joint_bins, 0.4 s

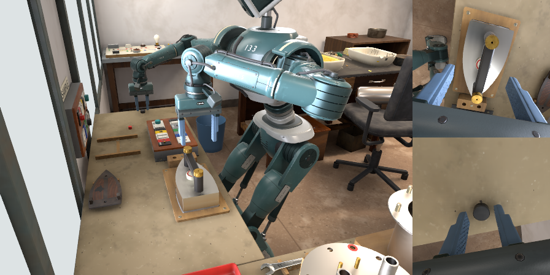R joints 69 76 -81 98 -98 79 -62, 423 -436 25, 2 -1 -100, 99 -10 2, 37. L joints 100 66 -86 114 99 -100 -48, 399 297 195, 0 0 -100, 99 -11 0, 75. Torso joints 348. Base. Camera 649 979 560, -33 -83 -45, -93 37 0

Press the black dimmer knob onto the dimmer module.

125 127 127 127 127 124 128 85 128 128 128 128 128 128 128 173 128 128 128 128
